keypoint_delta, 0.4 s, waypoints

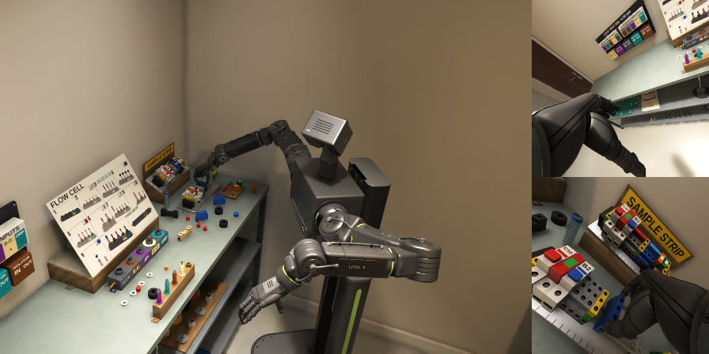R -220 1120 1870, -1 100 0, -94 -1 33, 25, tips 13 13 104, 12 64 105, 6 38 53, -8 36 47, -19 35 43. L 60 842 798, 0 100 0, 98 0 21, 81, tips 13 10 103, 18 -89 104, 3 -90 105, -11 -90 102, -24 -88 86. Base. Camera 1193, 4 49 87, 100 -8 0

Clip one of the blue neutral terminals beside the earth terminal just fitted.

R495507490487500502515501493t501518496i502481496m500500500r500500500l500500500 L500500500 B500500500
